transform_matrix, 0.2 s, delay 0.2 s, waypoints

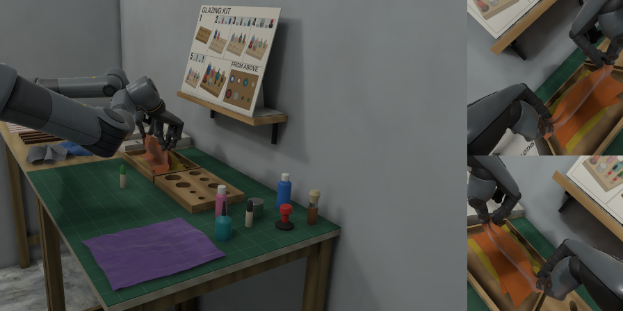R 654 118 103, -1 0 -100, 98 20 0, 0, tips 17 33 123, 24 48 124, 6 44 123, -14 43 56. L 658 293 98, -1 1 -100, -98 21 1, 0, tips 16 -36 124, 24 -52 125, 6 -51 126, -14 -43 56. Base. Camera 49 -1109 531, 55 77 -32, 82 -57 5
right matrix: -0.205 0.979 -0.005 0.654 0.979 0.205 0.002 0.118 0.003 -0.005 -1.000 0.103; gripper: 0.000; thumb: 0.017 0.033 0.123; index: 0.024 0.048 0.124; middle: 0.006 0.044 0.123; ring: -0.014 0.043 0.056
left matrix: -0.214 -0.977 -0.009 0.658 -0.977 0.214 0.009 0.293 -0.007 0.010 -1.000 0.098; gripper: 0.000; thumb: 0.016 -0.036 0.124; index: 0.024 -0.052 0.125; middle: 0.006 -0.051 0.126; ring: -0.014 -0.043 0.056
base: 0.000 0.000 0.000

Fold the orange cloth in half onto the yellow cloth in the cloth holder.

right matrix: -0.206 0.978 -0.008 0.675 0.979 0.206 0.002 0.116 0.003 -0.007 -1.000 0.082; thumb: 0.022 0.072 0.103; index: 0.022 0.027 0.113; middle: 0.006 0.029 0.112; ring: -0.013 0.043 0.056
left matrix: -0.214 -0.977 0.007 0.679 -0.977 0.214 0.003 0.292 -0.004 -0.007 -1.000 0.078; thumb: 0.022 -0.077 0.102; index: 0.022 -0.031 0.114; middle: 0.006 -0.028 0.112; ring: -0.013 -0.043 0.056
base: 0.000 0.000 0.001
